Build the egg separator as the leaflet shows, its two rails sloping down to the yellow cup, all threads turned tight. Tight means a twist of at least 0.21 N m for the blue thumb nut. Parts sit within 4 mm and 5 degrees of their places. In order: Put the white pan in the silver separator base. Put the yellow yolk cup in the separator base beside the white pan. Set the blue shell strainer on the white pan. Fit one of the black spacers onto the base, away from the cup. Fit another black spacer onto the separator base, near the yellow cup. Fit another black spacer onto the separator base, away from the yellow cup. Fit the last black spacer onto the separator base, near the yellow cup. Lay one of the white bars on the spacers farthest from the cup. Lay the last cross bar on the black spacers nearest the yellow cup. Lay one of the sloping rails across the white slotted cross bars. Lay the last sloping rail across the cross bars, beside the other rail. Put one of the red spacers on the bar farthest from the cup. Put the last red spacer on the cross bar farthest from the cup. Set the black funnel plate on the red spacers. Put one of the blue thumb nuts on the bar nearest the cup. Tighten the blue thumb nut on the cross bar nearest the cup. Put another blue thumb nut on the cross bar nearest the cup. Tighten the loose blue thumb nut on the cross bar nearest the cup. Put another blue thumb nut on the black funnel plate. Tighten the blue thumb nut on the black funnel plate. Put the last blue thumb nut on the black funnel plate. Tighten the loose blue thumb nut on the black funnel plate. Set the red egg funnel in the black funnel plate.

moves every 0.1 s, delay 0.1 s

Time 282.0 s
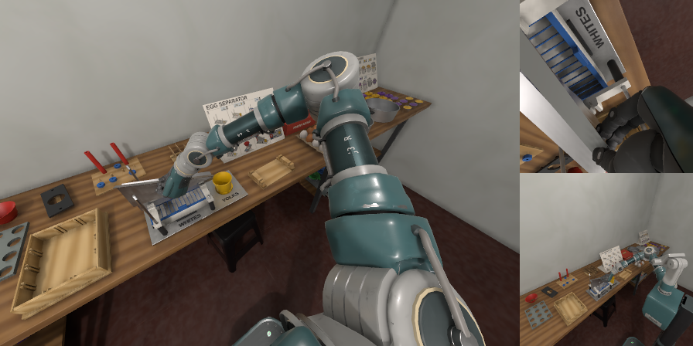C546 R419606342410528534504582443000t516541623i524551624m507551625r489542556l478541551e531531336 E465545

R501507500500498499500
R501508501500498499500
R500506501500498499500
R500506500500498499500
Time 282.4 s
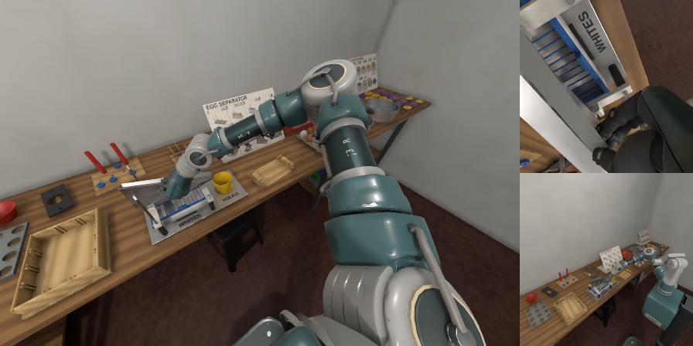C546 R420608342410529532506582443000t516541623i524551624m507551625r489542556l478541551e532534337 E465545

R499506500500498499500
R500506500500498499500
R500505500
R500502499500499500500
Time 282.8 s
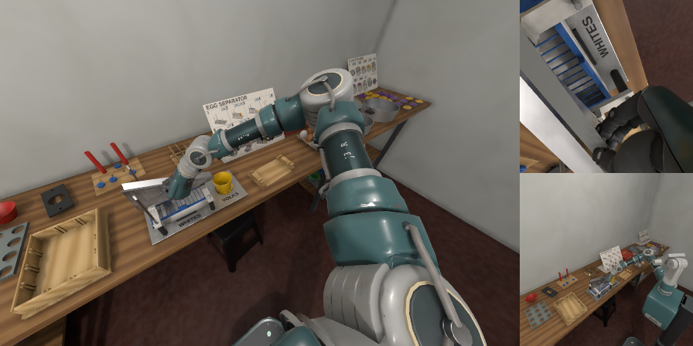C546 R420611343409530529509582443000t516541623i524551624m507551625r489542556l478541551e532538338 E465545

R500500499
hold
hold
hold
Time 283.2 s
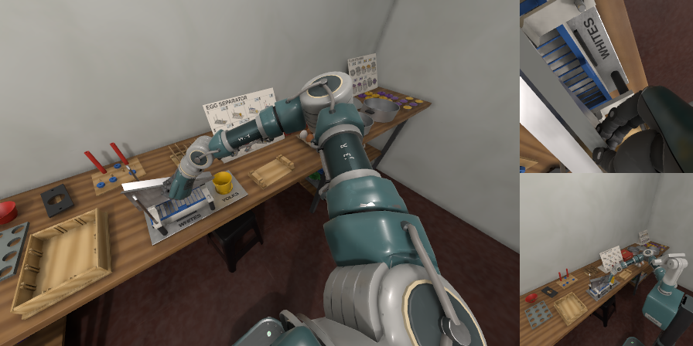C546 R420612343409530529509582443000t516541623i524551624m507551625r489542556l478541551e533539338 E465545

R499499498
R499499499500500501500
hold
Rt500534480i495485493m497480487
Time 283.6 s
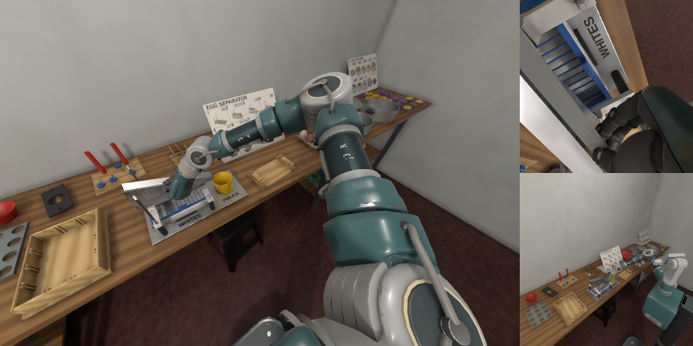C545 R420612344409530529509582443000t516541623i524551624m507551625r489542556l478541551e533539338 E465545

hold
hold
Rt500535480i494487494
R499500498
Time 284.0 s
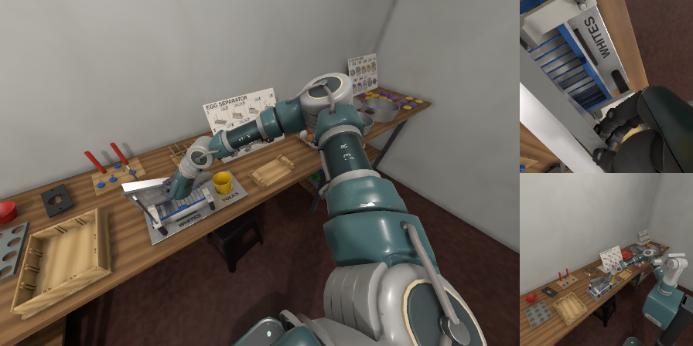C546 R420612344409530529509582443000t515540623i526550624m507551625r489542556l478541551e533540338 E465545

R499502498
R500503498
R500502498
R500502498
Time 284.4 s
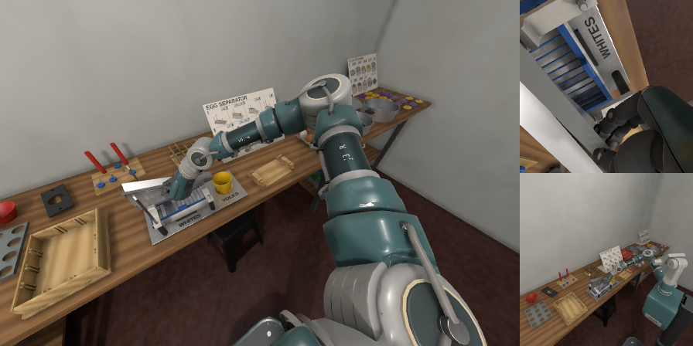C546 R419613344409529529508582443000t515540623i527550625m507551625r489542556l478541551e532540338 E465545

R500503498500499499500
R500499498500500500500
Rt502536480i493487493
hold
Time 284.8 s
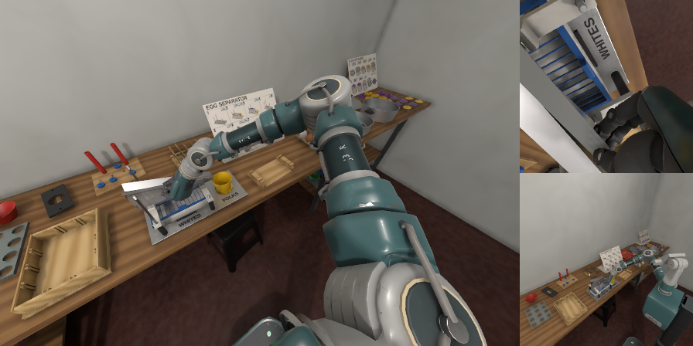C545 R419613343409529529508582443000t515540623i527550625m507551625r489542556l478541551e532541338 E465545

hold
hold
hold
R502489496500499499500
R503481493500499498500
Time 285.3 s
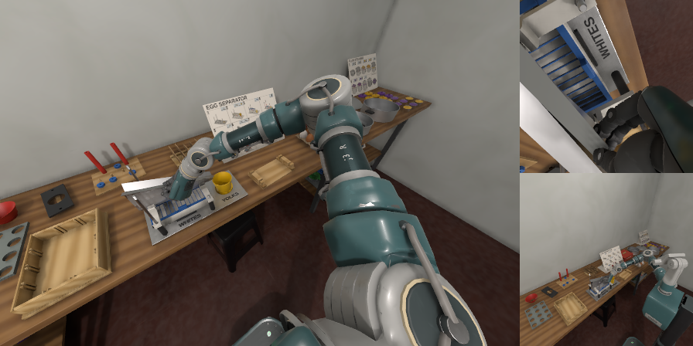C545 R419613343409529529508582443000t515540623i527550624m507551625r489542556l478541551e533540338 E465545

R503482494
Rt503535480i492486493m497480486
hold
hold
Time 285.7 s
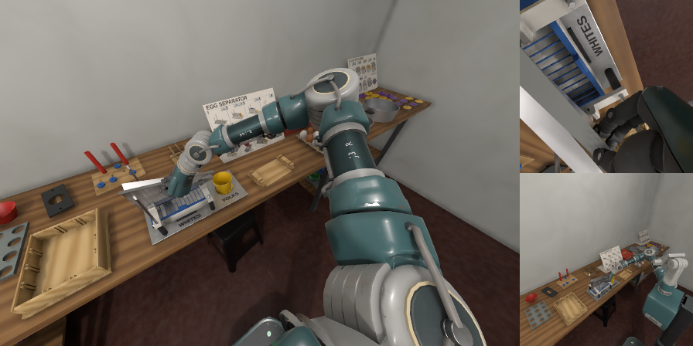C545 R421607342409531528510581443000t515540623i527549624m507551625r489542556l478541551e534537338 E465545

hold
R499502499498500500500
R498504500495500500500
R498506501494501500500
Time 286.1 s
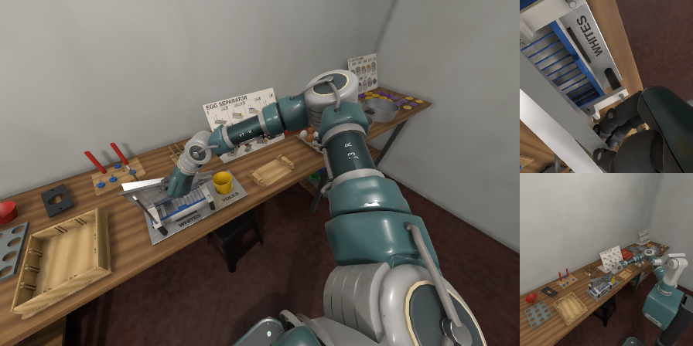C545 R420608342409532527510580441000t515540623i527549624m507551625r489542556l478541551e534538338 E465545

R498506501494501500500
R498505501494501500500t504536480i492485492
R498505501494500500500
R499503500
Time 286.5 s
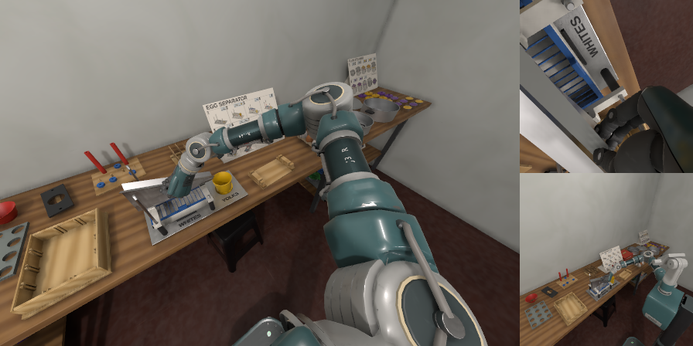C546 R419611343410534525510574434000t515540623i524550625m506551625r489542556l478541551e534544339 E465545

hold
Rt505535480i497485492m497479485
hold
hold
hold
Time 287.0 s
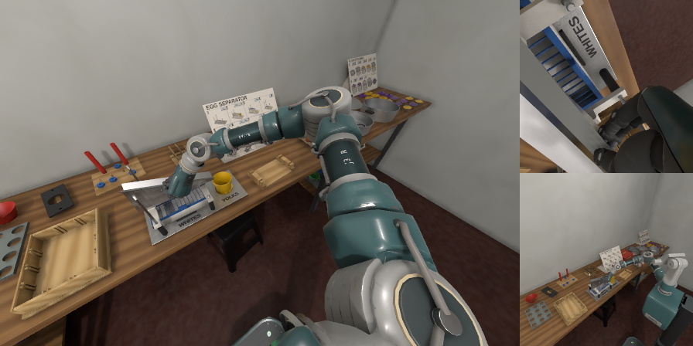C545 R419612344409535524510573433000t514540623i521550624m507551625r489542556l478541551e534546339 E465545

R500500499502500501500
R499500500503499501500
R500500500503499501500
R499499499
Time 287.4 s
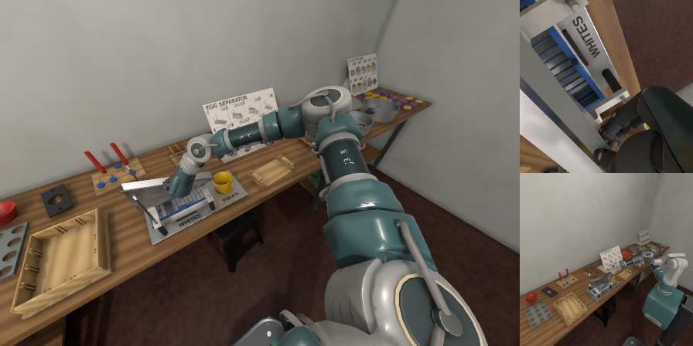C545 R419612344409533525510575435000t514540623i521550624m507551625r489542556l478541551e534546339 E465545

hold
hold
hold
R500499498502499501500
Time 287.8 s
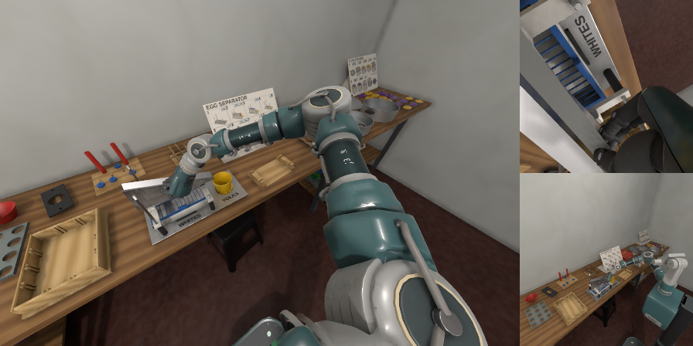C546 R419612344409533525510576435000t514540623i521551624m507551625r489542556l478541551e534546339 E465545

R501499498503498503500
hold
R500500498501500501500
R499499498501500500500
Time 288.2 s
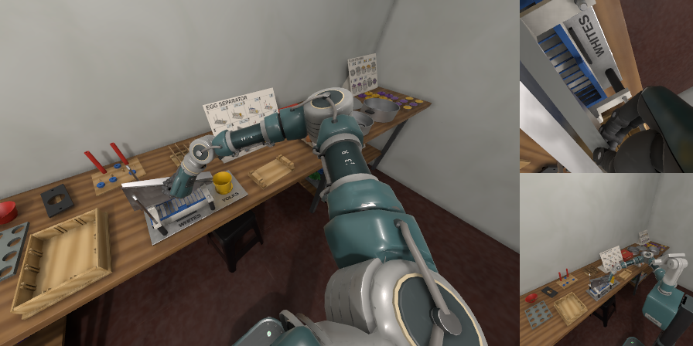C546 R419612344408530524509578437000t515541623i521551625m507550624r489542556l478541551e536546339 E465545

hold
Rt503534481
hold
R500499498502500499500
R500499498503500498500
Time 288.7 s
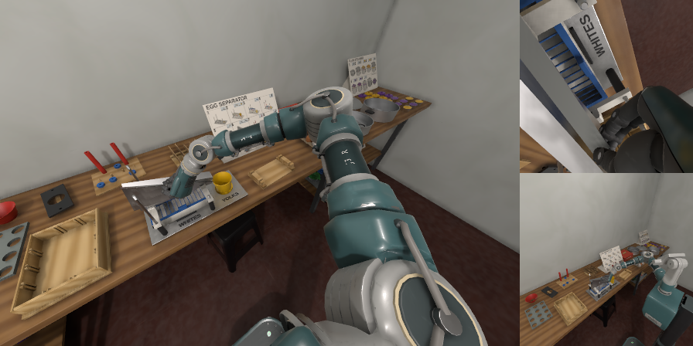C546 R419612344408530524509578438000t515541623i521552625m507550624r489542556l478541551e535546339 E465545

R500499498503501498500
R500499499503501498500
R500499499503501498500
R500499498503500497500
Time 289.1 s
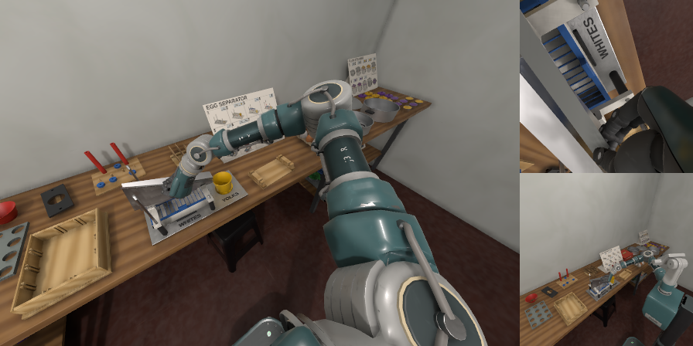C546 R419612344409531526511580441000t515541623i521552625m507550624r489542556l478541551e534543338 E465545

R499499498503500498500t502534481
R499499498503500498500
R500499498503501498500
R500499498503501498500
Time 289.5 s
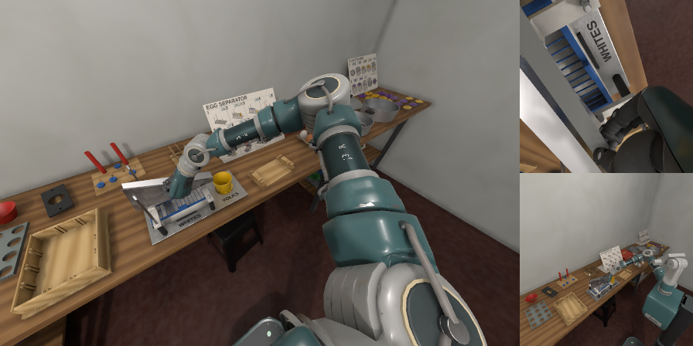C546 R419612344410533528513582445000t515541623i521552625m507550624r489542556l478541551e532540338 E465545

R500500497502500498500
R499500498502500498500
R500501498
R500502498
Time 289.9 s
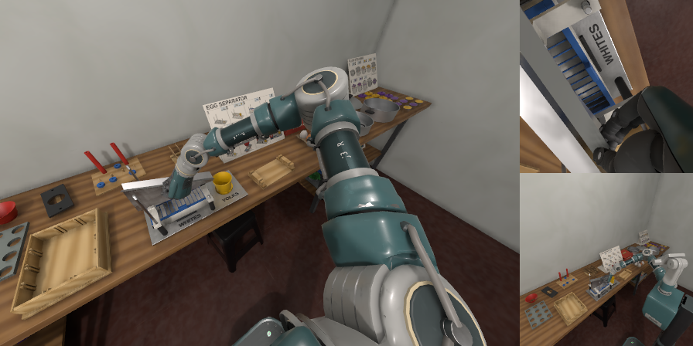C546 R419612344411535529515583447000t515541623i521552625m507550624r489542556l478541551e530537337 E465545

R500502498
R500503498t501534481
R500503498
R500503498
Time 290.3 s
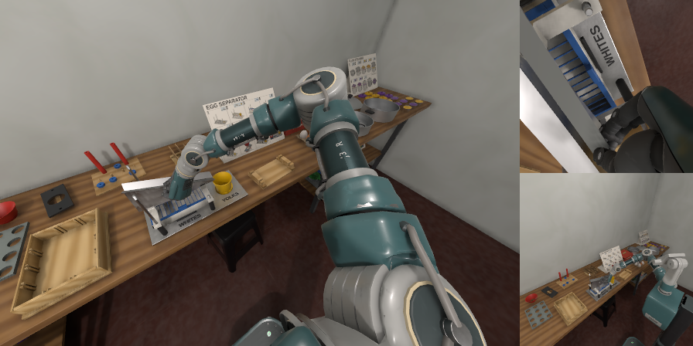C546 R419614344411535529515583447000t515541623i521552625m507550624r489542556l478541551e529537337 E465545

hold
R500500498
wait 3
R500500498502500500500
R500501498503499499500
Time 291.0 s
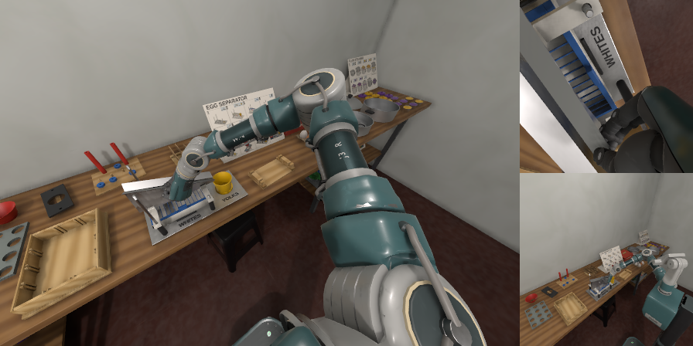C546 R419615344411535529515583447000t515541623i521552625m507550624r489542556l478541551e529538338 E465545

hold
Rt500534481m497479486
hold
hold
R500500498
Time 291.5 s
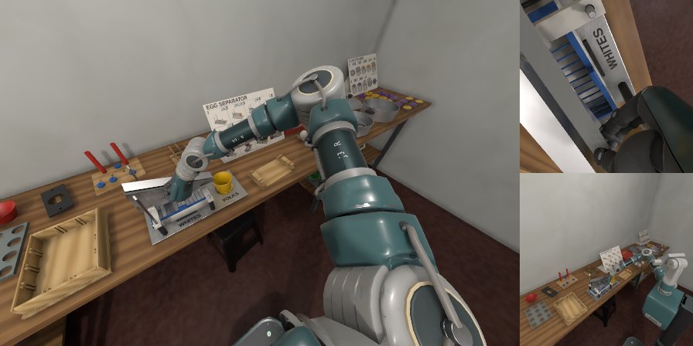C546 R419615344411535529517584449000t514541623i521552625m506550624r489542556l478541551e528537337 E465545

R500502498501500500500
R500504498
R500504498
R500504498
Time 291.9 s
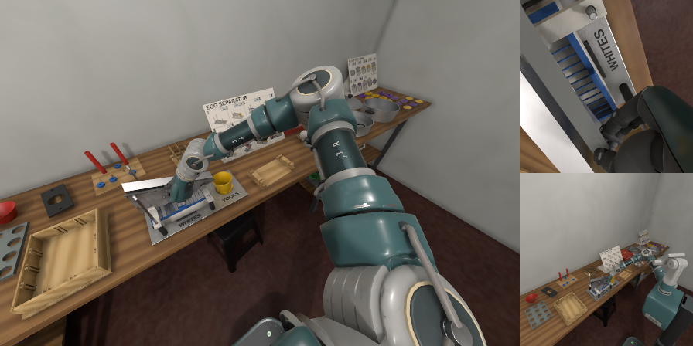C545 R419616344411535529517585450000t514541623i521552625m506550624r489542556l478541551e527537337 E465545

R500504498
R500504498
R500499498
hold
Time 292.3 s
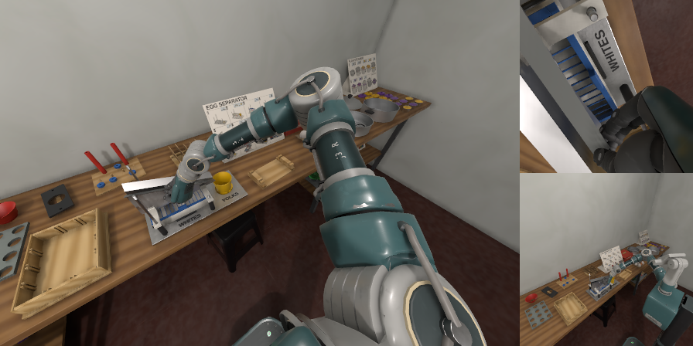C545 R419617344411534529516585450000t514540623i521551624m506549624r489542556l478541551e527537338 E465545

hold
hold
hold
Rt499534480i499484492m498480485
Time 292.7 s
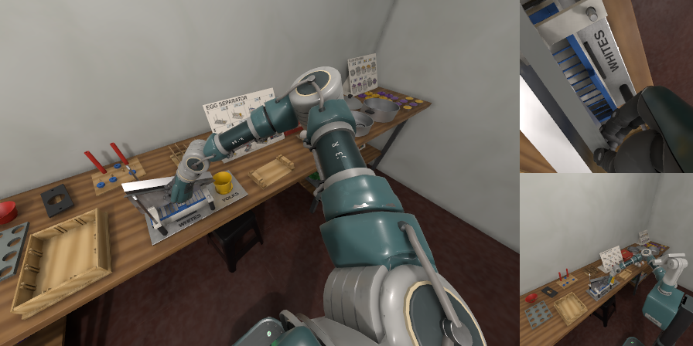C545 R419617344411535529517585450000t514540623i521551625m506549624r489542556l478541551e527537337 E465545

Rt499527487i499487494m498484490
Rt499509497i500496499m500494497
Rt501499500i501500500m501500500
Rt500499500i500501500m500501500
R500500499t500499499i500502499m500502499
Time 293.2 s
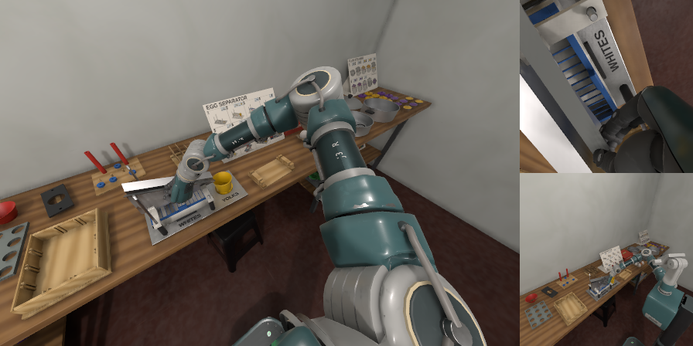C545 R419617344411535529517585450000t514539624i521552625m507550625r489542556l478541551e527537337 E465545

Rt500499499i500502499m500502499
Rt500495500i500506500m500507500r500499501l500499501
Rt500489501i501514501m500514501r501497503l500499504
Ri502513501m500513501r500498506l500499503
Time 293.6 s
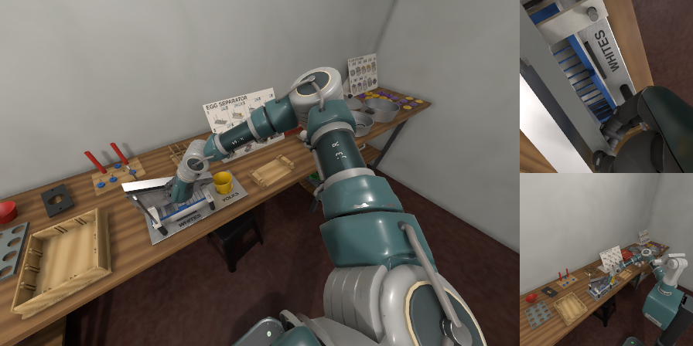C545 R419617344411535529517585450004t514536623i521556624m507555624r490542556l478541552e527537338 E465545

Ri502507500l501498503
Ri502502500r500500503l501498503
Rt501499500r500500502l501499503
Rr500500502
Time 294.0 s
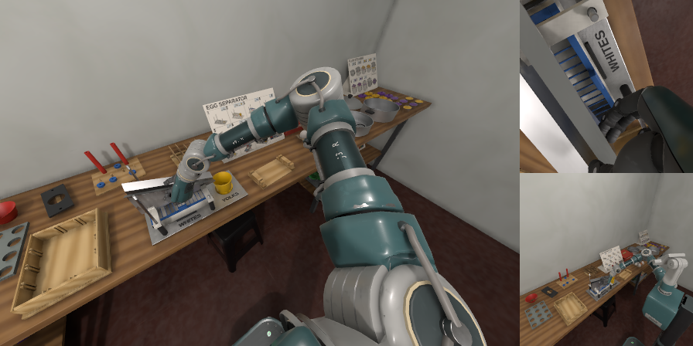C545 R419617344411535529517585450026t515527624i523568625m507567625r490540563l479538557e527537338 E465545

Rm499500500r500500502l501500502
R500499498r500500502
R501499497r500500502l500500501
R505497496l500501501
R515492493e520503501
R525486490e532502500
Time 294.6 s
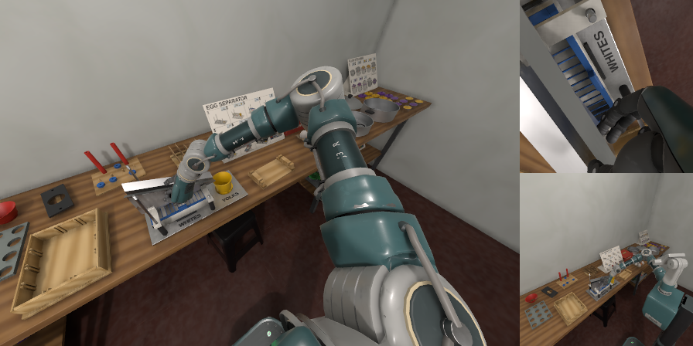C545 R420617343411535529517585450026t515526624i523568625m506567626r490540566l479539559e528537337 E465545

R526478490e533495497
R519472492
R509479494
hold
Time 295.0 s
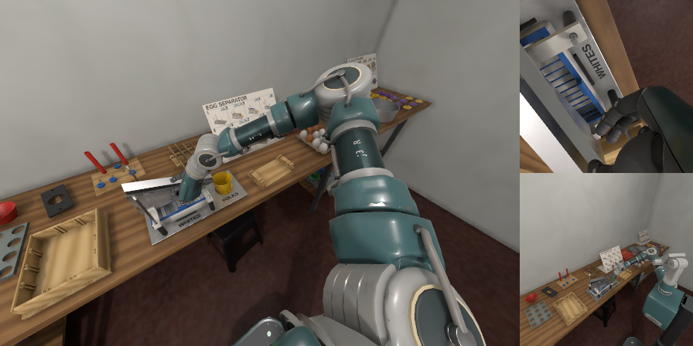C545 R429609341411535530516585450026t515526624i523568625m506567626r490540566l479539560e539534336 E465545

hold
hold
hold
Rt500498501i500502501m500500499
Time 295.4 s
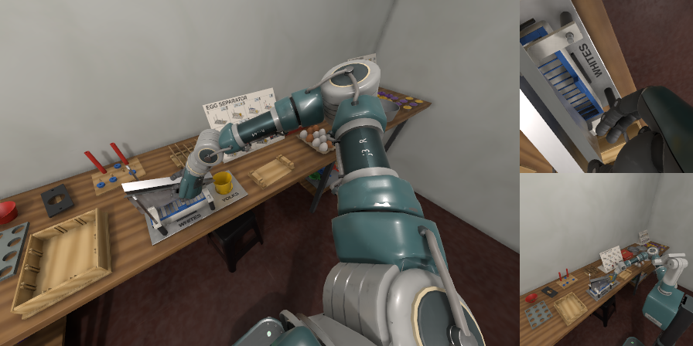C545 R430607340411535529517585450026t515526624i523568625m506567626r490540566l479539560e541534336 E465545

Rt499491502i499511503m500492494
Rt500478502i497524502m499481478
Rt500469499i494530498m500480463
Rt501472497i493525496m501488462
Rm501495474
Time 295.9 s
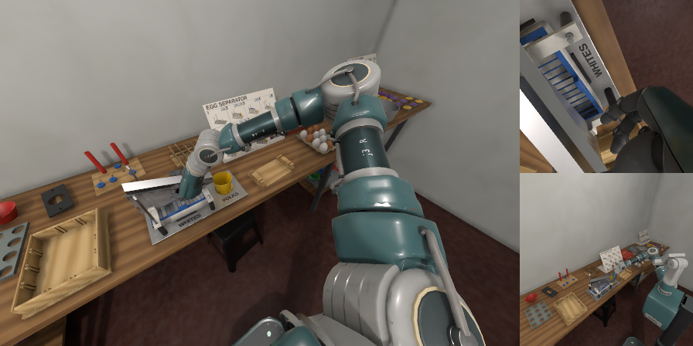C545 R430607340411535529517585450050t515505626i520592627m505548601r490540566l479539560e541534336 E465545

Rm500499489
Rm500499495
hold
R502488502501499499500t499504501i499490502
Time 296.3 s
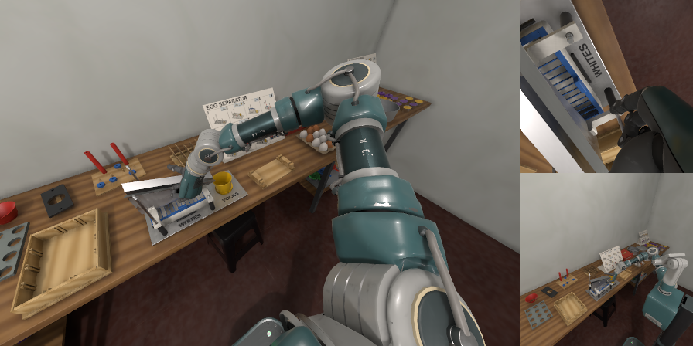C545 R430607340411535529517585450071t515489623i516605624m506544576r490540566l479539560e541534336 E465545

R506468509503496496500t499510501i499489501
R509451515505494494500t500513501i500487501
R511446517505494493500t500512500i500489500
R511447518505494493500t500511500i500488500
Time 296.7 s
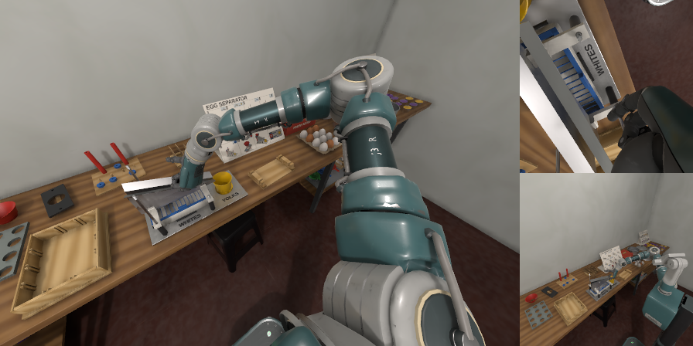C545 R432596344411538527523586454055t515498625i515593625m506543574r490540566l479539560e545531335 E465545

R511447519506493492500t500511500i500488500e504483493
R513452522507492491500t500512500i500488500e500482493
R516459527508490490500t500510500i500495500e497484494
R518469531509489488500t500509500i500495500
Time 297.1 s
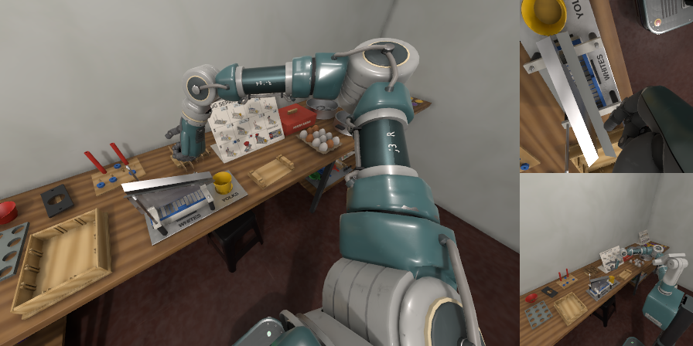C545 R437576353413545522536586464033t515512625i515578626m506543574r490540566l479539560e547524332 E465545

R519479533510489488500t500506499i501489498m500500499r500500499l500500499
R518489533510489487500t500499500i500498500m500501500r500501500l500499500
R519495533510489487500t500501500i500498500m500500501l500499500
R519497533510489487500i499503501m500500501r500500501
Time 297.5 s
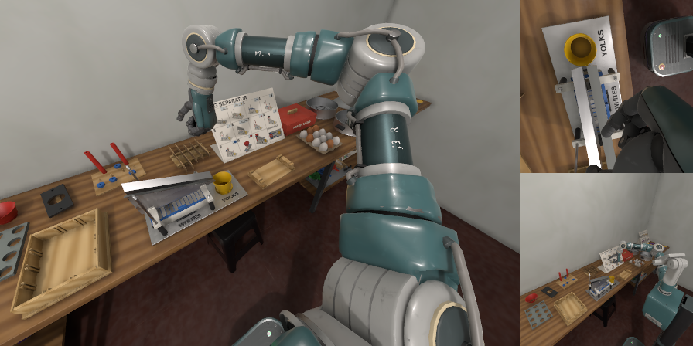C545 R445567366419556515554582482021t515520624i516569625m506543574r490540566l479539559e544521331 E465545

R519498532510489488500
R519498532510489488500i500501500l500501500
R519499533510489487500
R518498533510489487500
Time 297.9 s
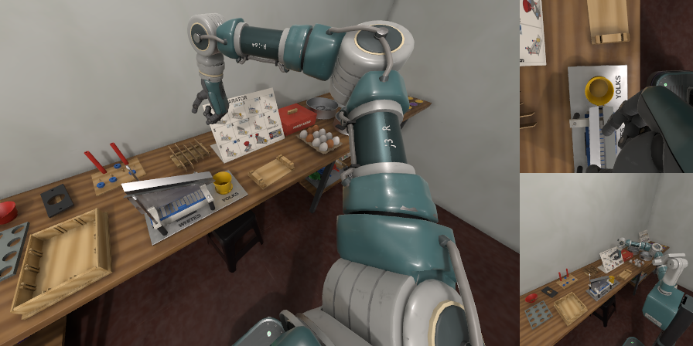C546 R453567380427568510568573502022t515521624i515572626m506543574r490540566l478539560e541520331 E465545

R518498532510490487500e487497500
R519498532510490488500e488497500
R519498532511489488500
R519498532510489488500
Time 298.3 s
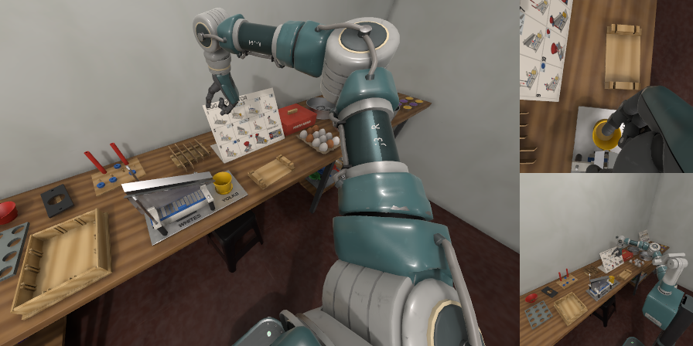C546 R461567394439578510578558523022t515521624i515572625m506543575r490540567l478539560e536519331 E465545

R518498531510489487500
R518498531510489487500
R518499531511489487500
R519501532511489488500e492512506
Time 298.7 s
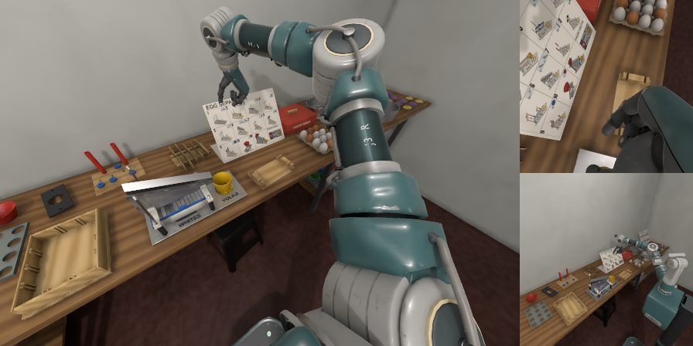C546 R469567407451587512581540543022t515521624i515572625m506543575r490540567l478539560e531520331 E465545

R519504532510489488500e493515506
R519510531510489488500
R518515531510489488500
R518522531510489488500e498522508
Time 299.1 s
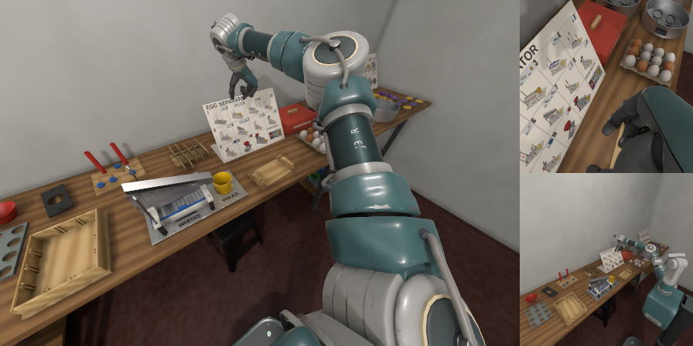C546 R477569421464592517578520560022t515521624i515572625m506543575r490540567l478539560e529524333 E465545

R519526531510489488500e498525509
R515523525509492490500e498521506
R508512512
R501501501502499499500
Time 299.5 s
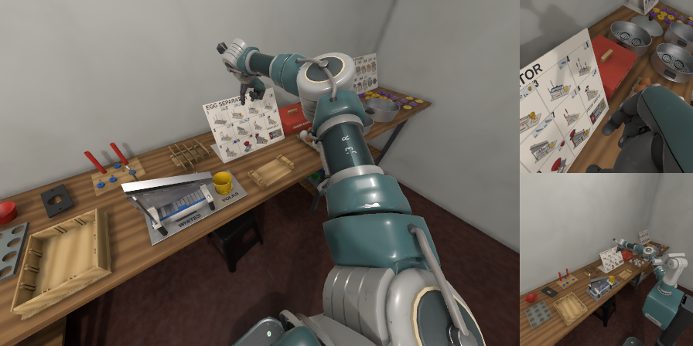C546 R485579434476594524570499572022t515521624i515572625m506543575r490540567l478539560e529532336 E465545

hold
hold
hold
hold
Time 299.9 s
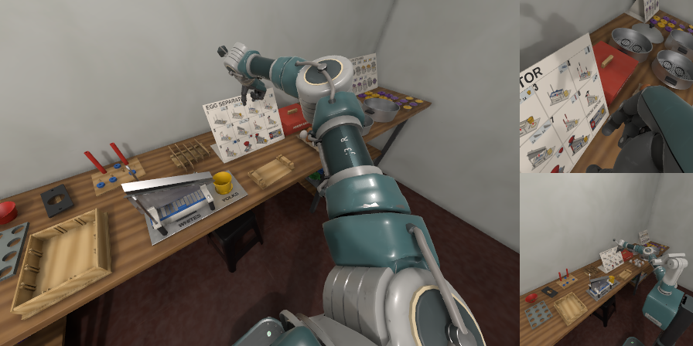C546 R485579435477594525569498573022t515521624i515572625m506543575r490540567l478539560e529532336 E465545

R499500497
R499500497
hold
hold
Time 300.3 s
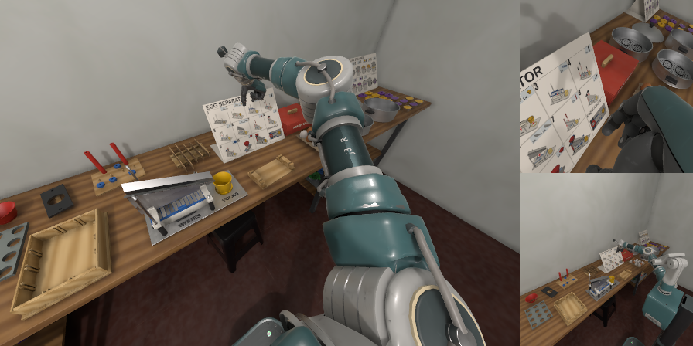C546 R485580435477594525569498572022t515521624i515572625m506543575r490540567l478539560e529532336 E465545

B503503504
B510511514
B521522529
B532534544
B539542554
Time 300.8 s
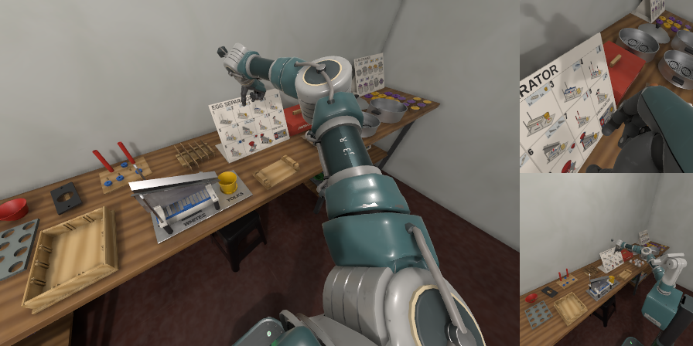C545 R484579435476594525569498572022t515521624i515572625m506543575r490540567l478539560e526533336 E465545

B541545558
B539543555
B534537547
B525527535
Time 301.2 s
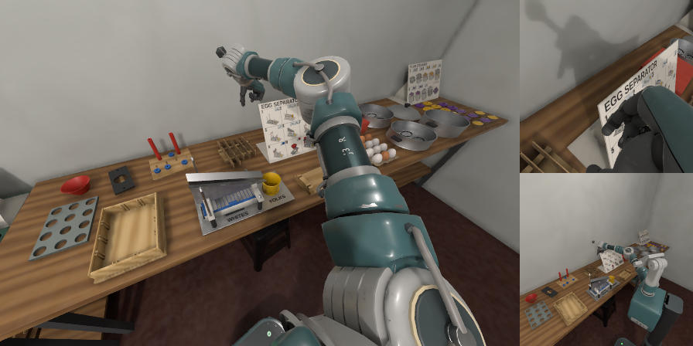C546 R484580435477594525569498573022t515521624i515572625m506543575r490540567l478539560e529532335 E465545

B514515520
B506506509
B509505510
B519510521
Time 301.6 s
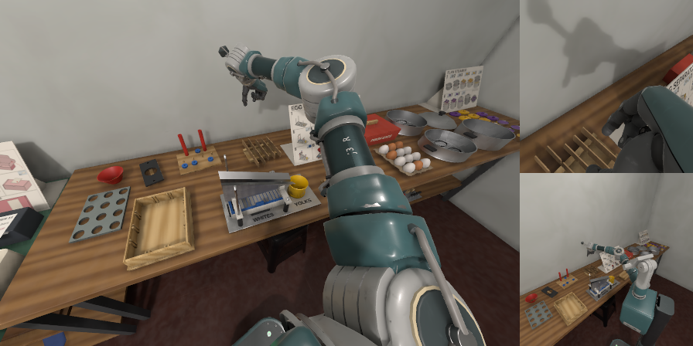C546 R487579435477594525569497572022t515521624i515572625m506543575r490540567l478539560e532532336 E465545

B531518534
B539524544
B544528550
B546529551
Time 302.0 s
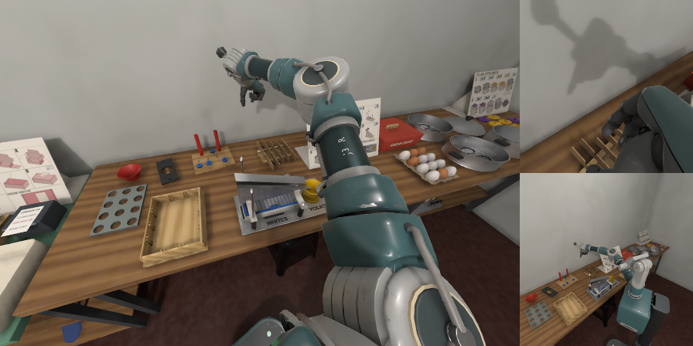C546 R484580435476594525569498573022t515521624i515572625m506543575r490540567l478539560e526533336 E465545

R505497496501500500500 B543527547
B538524541
B530519533
B520512523
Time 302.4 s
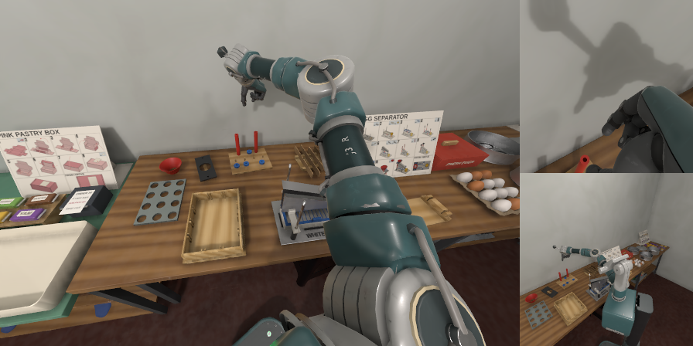C546 R486580435477594525569497573022t515521624i515572625m506543575r490540567l478539560e531532335 E465545

B509505511
hold
hold
hold
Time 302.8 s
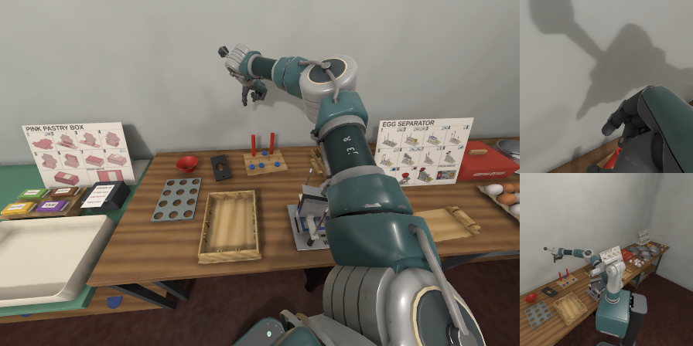C546 R486579435477594525569497573022t515521624i515572625m506543575r490540567l478539560e532532335 E465545

hold
hold
hold
hold
